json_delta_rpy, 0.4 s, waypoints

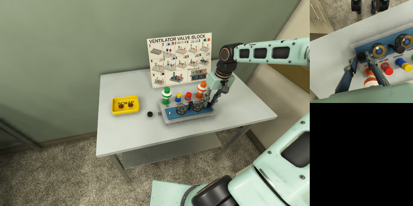R 503 -81 77, 0 0 -100, -27 96 0, 29. Base. Camera -3 145 611, 65 8 -75, 13 -99 0

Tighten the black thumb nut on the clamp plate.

{"arm": {"position": {"x": 0.6, "y": -0.5, "z": 0.0}, "rotation": {"roll": 0.1, "pitch": -0.1, "yaw": -0.3}, "grip": 0.13}}
